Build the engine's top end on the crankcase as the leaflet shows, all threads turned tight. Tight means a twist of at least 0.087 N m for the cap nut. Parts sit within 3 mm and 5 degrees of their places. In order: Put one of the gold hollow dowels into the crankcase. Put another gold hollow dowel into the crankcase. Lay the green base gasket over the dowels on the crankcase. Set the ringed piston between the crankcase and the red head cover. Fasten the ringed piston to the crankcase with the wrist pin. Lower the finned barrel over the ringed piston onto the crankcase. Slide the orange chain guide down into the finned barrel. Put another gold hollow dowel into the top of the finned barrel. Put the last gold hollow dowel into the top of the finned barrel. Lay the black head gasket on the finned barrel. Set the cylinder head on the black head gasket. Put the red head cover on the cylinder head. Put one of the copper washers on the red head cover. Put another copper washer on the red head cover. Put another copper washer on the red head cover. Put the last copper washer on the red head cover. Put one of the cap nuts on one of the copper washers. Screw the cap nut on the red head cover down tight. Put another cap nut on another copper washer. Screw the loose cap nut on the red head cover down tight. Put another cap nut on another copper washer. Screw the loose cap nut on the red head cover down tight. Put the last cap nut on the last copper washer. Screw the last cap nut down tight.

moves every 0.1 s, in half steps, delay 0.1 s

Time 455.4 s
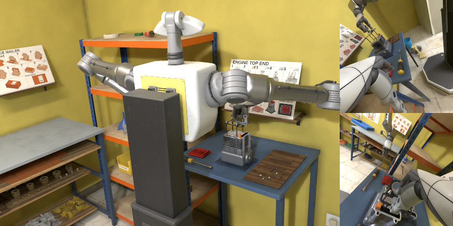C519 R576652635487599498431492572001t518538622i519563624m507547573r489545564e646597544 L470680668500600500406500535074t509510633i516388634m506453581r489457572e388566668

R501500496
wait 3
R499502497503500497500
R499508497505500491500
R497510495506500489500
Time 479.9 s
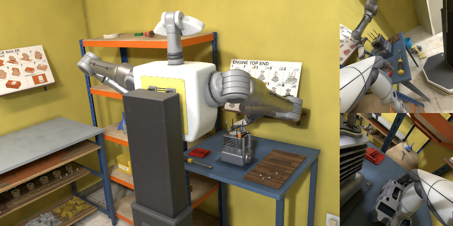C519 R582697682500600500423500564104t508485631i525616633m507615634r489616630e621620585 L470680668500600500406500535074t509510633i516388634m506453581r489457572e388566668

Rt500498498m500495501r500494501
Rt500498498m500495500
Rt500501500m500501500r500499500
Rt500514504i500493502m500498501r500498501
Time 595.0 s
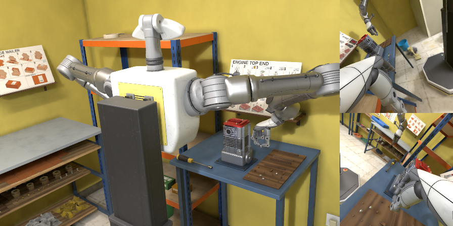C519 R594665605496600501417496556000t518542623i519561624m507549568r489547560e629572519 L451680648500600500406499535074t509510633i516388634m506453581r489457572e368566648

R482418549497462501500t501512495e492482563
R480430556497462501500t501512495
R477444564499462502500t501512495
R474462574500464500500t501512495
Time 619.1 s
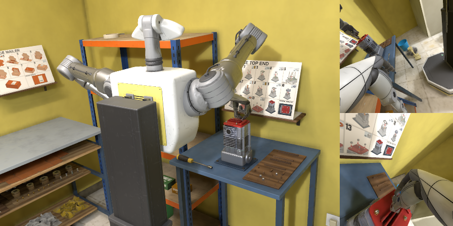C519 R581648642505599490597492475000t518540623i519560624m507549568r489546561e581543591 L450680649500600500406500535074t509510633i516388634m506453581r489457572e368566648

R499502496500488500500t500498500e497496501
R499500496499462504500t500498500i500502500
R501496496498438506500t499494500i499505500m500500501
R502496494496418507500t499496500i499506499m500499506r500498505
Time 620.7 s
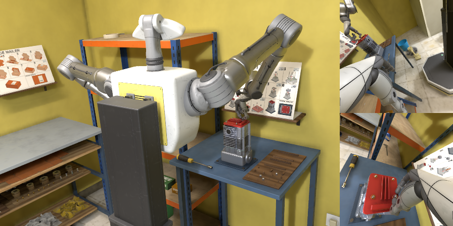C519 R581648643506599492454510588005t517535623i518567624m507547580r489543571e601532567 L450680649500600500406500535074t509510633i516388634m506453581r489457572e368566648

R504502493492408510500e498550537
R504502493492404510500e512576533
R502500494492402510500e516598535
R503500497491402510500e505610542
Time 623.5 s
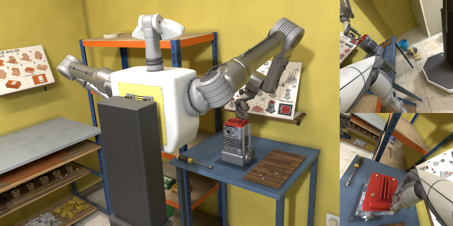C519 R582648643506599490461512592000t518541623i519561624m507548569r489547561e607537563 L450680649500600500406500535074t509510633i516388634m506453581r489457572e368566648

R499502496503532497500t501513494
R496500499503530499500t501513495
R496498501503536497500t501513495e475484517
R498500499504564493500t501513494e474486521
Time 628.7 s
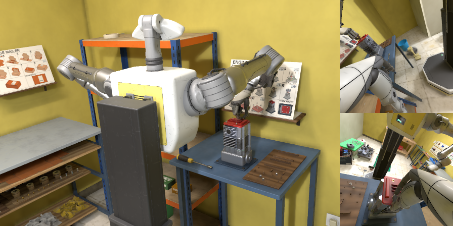C519 R581649643506599490404503474000t518542622i519562623m507547575r489544567e603562579 L450680649500600500406500535074t509510633i516388634m506453581r489457572e368566648

R502500494507606492500e553452422
R502500494509606492500t501508497i501493498m500501498
R502498494509606490500
R500498494508608490500t501509497i501493498m500501498r500501499
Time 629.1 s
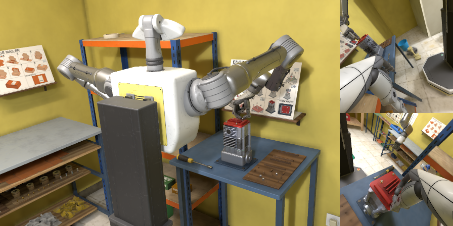C519 R582649643506599489415511551000t518542622i520561623m507547572r489545564e611549564 L451680649500600500406500535074t509510633i516388634m506453581r489457572e368566648

R499500496507598492500
R499500496506568494500t501510496i501492497r500501498
R499500496504542495500t501512495i501492496m500500499
R499500496503532497500
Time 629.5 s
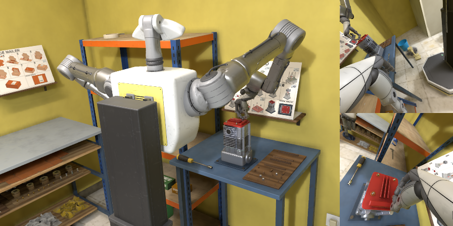C519 R582648643506599490461512592000t518541622i520561624m507548571r489546563e606536563 L450680649500600500406500535074t509510633i516388634m506453581r489457572e368566648

R499500496503530497500t501513494i501490495m500500498r500500499
R499500496503530497500
R496498501503530497500e472478520
R496498501504546495500e475482519
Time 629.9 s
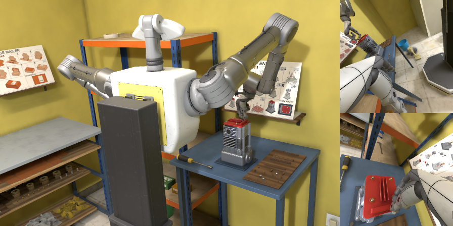C519 R582648643505599491484510598000t518541622i519560624m507548569r489546562e601531566 L451680649500600500406500535074t509510633i516388634m506453581r489457572e368566648

R498498499505576491500t502513495i502491496m500501499r500501499e470486526
R499500497504596489500t502514494i502492496e475504532
R497500497504604489500t502515494e488532536
R497502497504606489500e495550542
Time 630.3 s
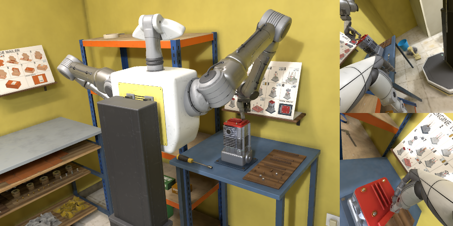C519 R582648643505599491542506590000t518540623i520559623m507549568r489547561e597532572 L450680648500600500406500535074t509510633i516388634m506453581r489457572e368566648

R497502497504606489500
R497502497504606487500
R496502499504606487500
R498502499504598489500e438530562
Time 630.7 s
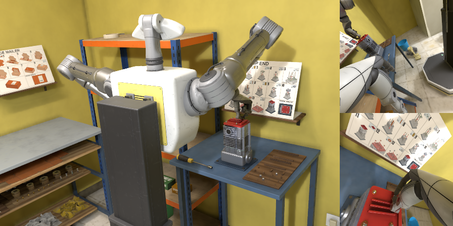C519 R581648642505599490595498532000t518541623i520560624m507549568r489547561e588538584 L450680649500600500406500535074t509510633i516388634m506453581r489457572e368566648

R500502500505580491500
R500502500504558493500t501508497i500495498
R500502500501536496500t500501500i500499500
R502502501501518498500t500499500i500501500
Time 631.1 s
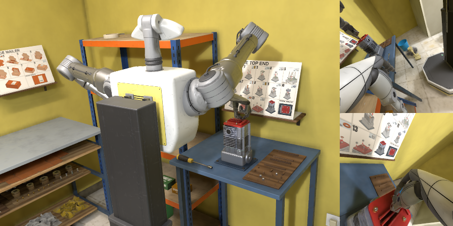C519 R581648642506599491597493478000t518542622i520561624m507549568r489547561e581542591 L450680649500600500406500535074t509510633i516388634m506453581r489457572e368566648

Rt500499500
R501500498500490500500t500498500i500502500
R499498496497464503500
R502496494496440505500t499495500i500504500e523478476
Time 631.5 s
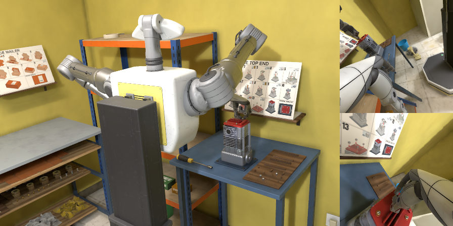C519 R581649643506599490597492477000t518540623i520562624m507549568r489547561e581543591 L450680649500600500406500535074t509510633i516388634m506453581r489457572e368566648

R502496494498420508500t499495500i499504500m500499505r500498504
R501496496496406511500m500498508r500497507
R501498496494402511500m500498508r500497507e562484440
R502500494494402511500m500500506r500499506e575504430
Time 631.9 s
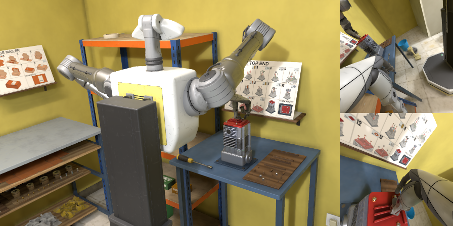C519 R581648643506599490591499542006t517535623i519566624m507547574r489544566e592537580 L450680649500600500406500535074t509510633i516388634m506453581r489457572e368566648

R501498496496402511500m500500505r500499504
R503498497496402513500m500500502e582526417
R503498497496402513500m500500502e572530422
R503498497498404514500
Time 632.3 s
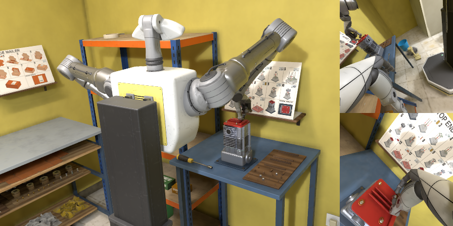C519 R581648642507599489538508592006t517535623i519566624m507547579r489543571e608541563 L451680649500600500406500535074t509510633i516388634m506453581r489457572e368566648

R503498499496402513500r500500501
R500496500496406511500
R499494502499418510500
R500492506501426511500e445470552
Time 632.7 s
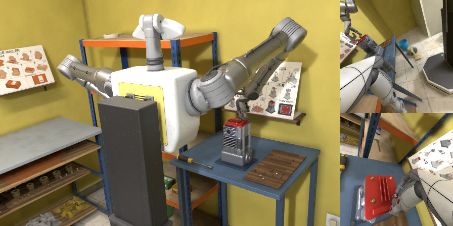C519 R581649642507599490468512594006t517535623i519566624m507547580r489543571e604533564 L451680649500600500406500535074t509510633i516388634m506453581r489457572e368566648

R501494504497420510500e471510545
R504500493492410510500e494544538
R505502491490404511500e510574533
R502500494492402510500e516596535
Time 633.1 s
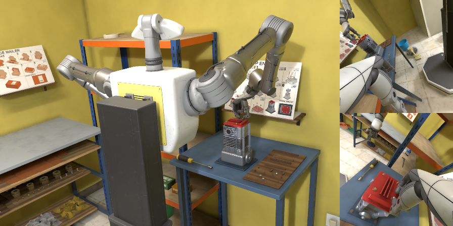C519 R581648644506599492423510563006t517535623i519566624m507547580r489543572e601536570 L450680649500600500406500535074t509510633i516388634m506453581r489457572e368566648

R503500497492404510500e509606537
R501500498491404510500e495618547
R501502496491402510500e473610558
R501502496491404508500t500502500i499499500
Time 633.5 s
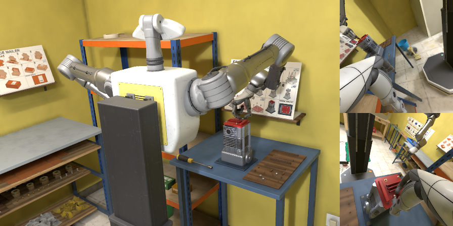C519 R581648643506599491401504485006t517535623i519566624m507547580r489543572e601562580 L450680649500600500406500535074t509510633i516388634m506453581r489457572e368566648

R499500497493414508500t501505500i500495500
R497498497494430506500t501506500i500494500
R497498495495456503500t501506500i501494500
Rt501506500i500500499
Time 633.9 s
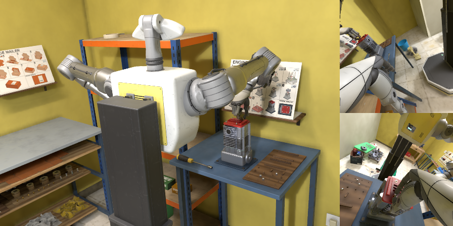C519 R581649643505599491426497433000t518539623i519563625m507547580r489543572e592568590 L450680649500600500406500535074t509510633i516388634m506453581r489457572e368566648

Rt501506500
R503498497t500503498i501495497r500500499
Rt500505497i501492497m500500498r500501497
Rt500504498i501492498m500500497r500500497
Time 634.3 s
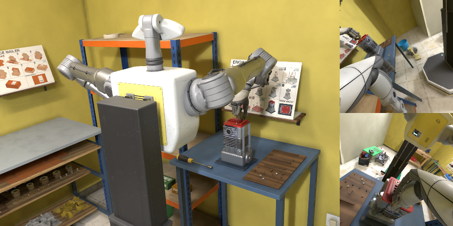C519 R581649643505599490428497430000t518543623i519563624m507547580r489543571e591568590 L451680649500600500406500535074t509510633i516388634m506453581r489457572e368566648

R499498497501518498500t500505498m500500496r500500497
R501500498504546495500t500507497i501492497m500500497r500500497
R503500497506572494500t501508497i502492496m500500497r500500497
R504500495507592492500t501508497i502491496m500500497r500501497e563468436
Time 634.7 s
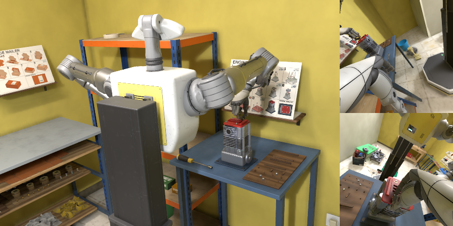C519 R581649643506599490414500449000t518542622i519561624m507547576r489544567e598566585 L450680649500600500406500535074t509510633i516388634m506453581r489457572e368566648

R504500495508604490500t501509496i502490495m500500497r500501497
R504500495508608490500
R502500494509606492500t501511496i501489495m500500497r500501498
R502498494509606492500t502512495r500501498e532444435
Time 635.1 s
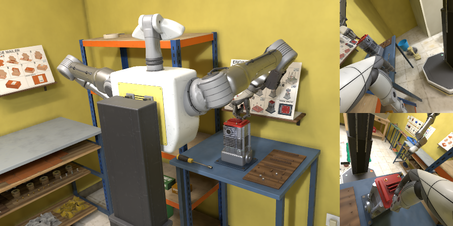C519 R581649643507599490403509524000t518542622i519561624m507547572r489545564e610555568 L450680649500600500406500535074t509510633i516388634m506453581r489457572e368566648

R502498494507606492500t501513495i502488495m500500497r500501498
R500500494508604490500
R500500494507584492500t501513494m500501498r500501498
R500500494506554496500
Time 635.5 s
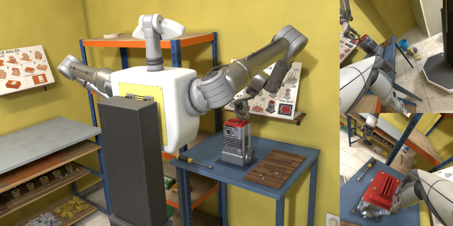C519 R582648643506599490449512585000t518541623i519560624m507547569r489546562e608539563 L450680649500600500406500535074t509510633i516388634m506453581r489457572e368566648

R499500496503536497500
R499500496501530496500
R497500495501530496500
R497498497503530499500
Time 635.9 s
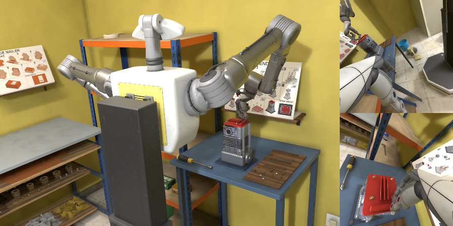C519 R582648643506599490476511596000t518541623i519560624m507548568r489546560e602532566 L451680649500600500406500535074t509510633i516388634m506453581r489457572e368566648

R496498499503534497500e479484514
R496498499504558493500e475486519
R497500495503588490500e472494529
R497500495506602489500e483516534
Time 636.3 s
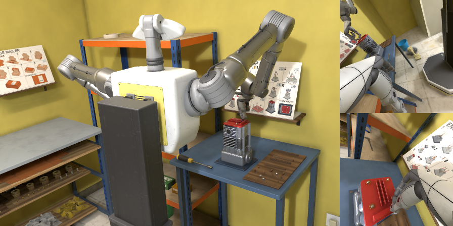C519 R582648643505599491514508599000t518540623i519558624m507548568r489546560e597529569 L451680649500600500406499535074t509510633i516388634m506453581r489457572e368566648

R497500497504606487500e496544539
R497502497504606489500e483550551
R497502497504606489500t501514494i502490494
R496502499504606487500
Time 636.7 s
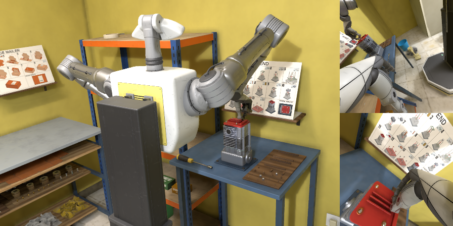C519 R582648642505599491581502559000t518540623i519559624m507548568r489546560e593536579 L450680649500600500406500535074t509510633i516388634m506453581r489457572e368566648

R496502499506604487500e432526568
R496502499505590491500
R498502499502570492500t501511496i502491495
R498502499502546494500t501504499i501496498
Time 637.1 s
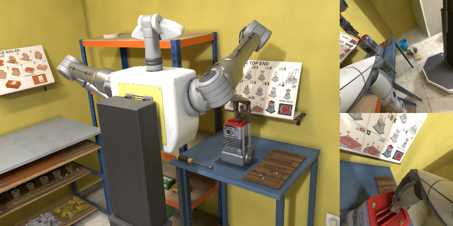C519 R581648642505599490599494490000t518541623i519559624m507548568r489546560e582541590 L450680649500600500406500535074t509510633i516388634m506453581r489457572e368566648

R500502500501524496500t500499500i500499500
R500502500501510498500i500501500
R500502500500500500500t500498500
R499500497499478504500i500502500
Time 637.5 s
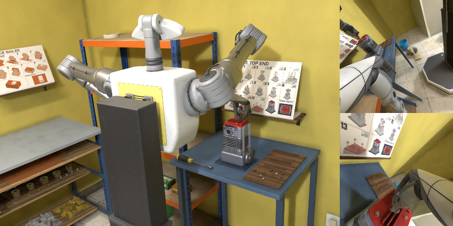C519 R581648642506599490596491474000t518540623i519560624m507548568r489546560e581543592 L450680649500600500406500535074t509510633i516388634m506453581r489457572e368566648

R499498496498452506500t499497500i499503500
R502496494498428508500t499495500i499507500m500499503r500499503e529474469
R502496494495412509500t499496499i499506499m500499506r500498506
R501496496495404509500i500503499m500500506r500497507
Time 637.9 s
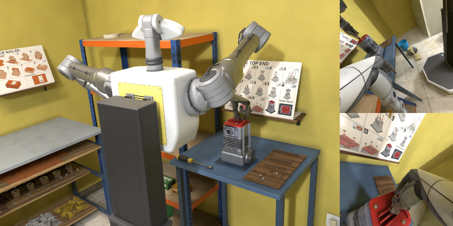C519 R581648643506599490599496515004t517536623i518565624m507548570r489546562e587538585 L450680649500600500406500535074t509510633i516388634m506453581r489457572e368566648

R501498496496402511500m499500507r500498507
R501500496496402513500i500499500m499500506r500499505e587516421
R503498497496402513500t500501500m500499504
R504498495496402511500m500500502r500500502e577530418
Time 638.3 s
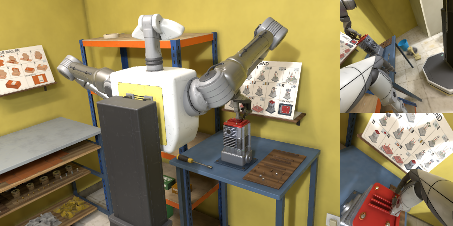C519 R581648642506599489563505578006t517534622i518567623m507547578r489543570e603539569 L450680649500600500406500535074t509510633i516388634m506453581r489457572e368566648

R503498497496402511500m500500502
R503498497496402513500
R501498498496404513500
R502498501496412511500
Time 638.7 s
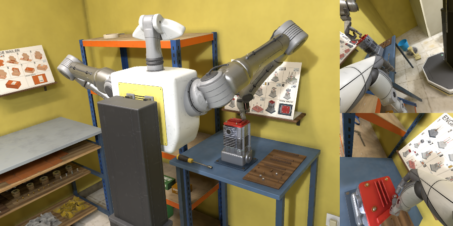C519 R581649642507599489493511599005t517535622i518567624m507547580r489543571e609538561 L451680649500600500406500535074t509510633i516388634m506453581r489457572e368566648

R503494505499422510500e436452555
R500490506499424510500e459490548
R501496496494414511500e485530539
R505504491492406510500e505562535
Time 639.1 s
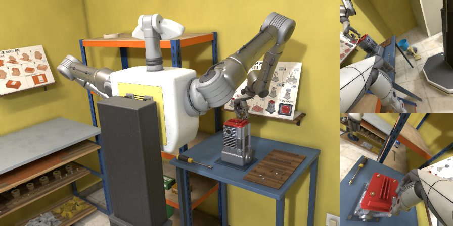C519 R581648644506599492436511576005t517535622i518567624m507547580r489543571e600534570 L450680649500600500406500535074t509510633i516388634m506453581r489457572e368566648

R506502496492404510500e514586534
R503500497491404510500e513604538
R501500496491402510500e503614543
R501500498492402510500e485614552
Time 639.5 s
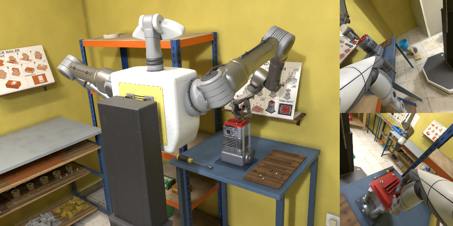C519 R581648643506599491401507512005t517535622i518567624m507547580r489543571e603554576 L451680649500600500406499535074t509510633i516388634m506453581r489457572e368566648

R501502498492404510500
R501500496491410508500t500502500i500498500
R497498497492422506500t501505500i501495500
R497498497494442504500
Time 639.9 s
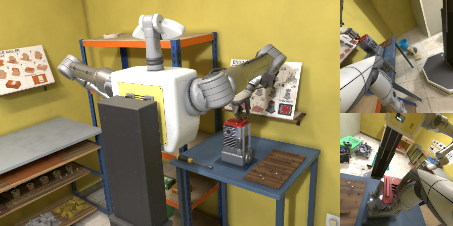C519 R582649643505599491416499445004t517536622i518566624m507547580r489543571e594566588 L450680649500600500406500535074t509510633i516388634m506453581r489457572e368566648

R499498496497470501500t501505500i501495500
R501498496498498499500t501505500i500495500
R501500496501526496500i499500500
R501500496502550494500t501505500
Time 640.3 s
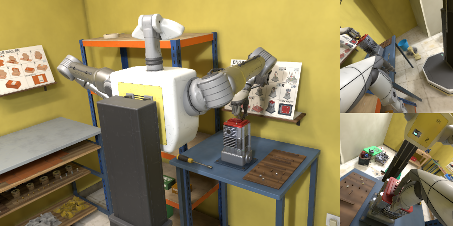C519 R581649643505599490426497433000t518542622i519562624m507547580r489543571e593567589 L450680649500600500406500535074t509510633i516388634m506453581r489457572e368566648

R503500497504570493500t500503499i501496498
R501500496507582492500t501507497i502491496m500500497r500501497
R502498494507588492500t500505497i501492497r500500497
R502498494506588494500i501494498m500500496r500500497
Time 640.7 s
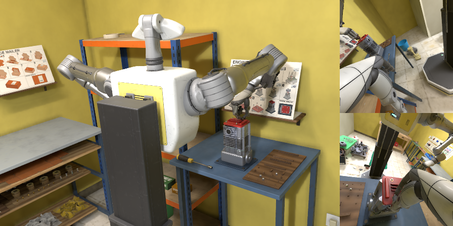C519 R581649643507599490402505481000t518542623i519562624m507547579r489544570e604561578 L450680649500600500406500535074t509510633i516388634m506453581r489457572e368566648

R503498497506588494500i501494498m500500497r500500497e541460438
R503498497506588494500t501508497i501493498m500500497
R502498494509588492500t501509496i501493497m500500497r500501497
R502498494509584492500
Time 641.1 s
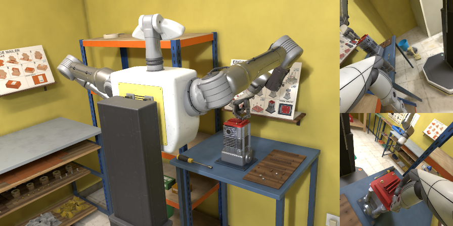C519 R581649643506599489412510546000t518541623i519561624m507547575r489544566e611551565 L450680649500600500406500535074t509510633i516388634m506453581r489457572e368566648

R502498494506572494500t501511495i501492496m500500497r500501498
R501498496504554495500t501507497i501494498m500500499
R501498496503534499500t500502500i500498500m500500501r500500501
R501498496503518499500t500499500i500501500
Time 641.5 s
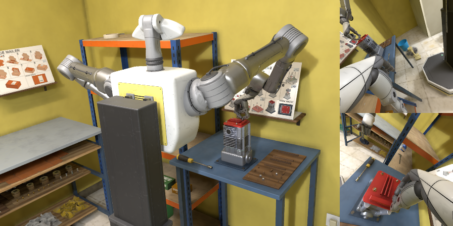C519 R582648643506599490444512582000t518541623i519561624m507547572r489545564e610542562 L450680649500600500406500535074t509510633i516388634m506453581r489457572e368566648

hold
R501500496500496500500t500498500i500502500
R499500496499474504500t500498500i500502500
R499498497498452506500t499496500i499505500
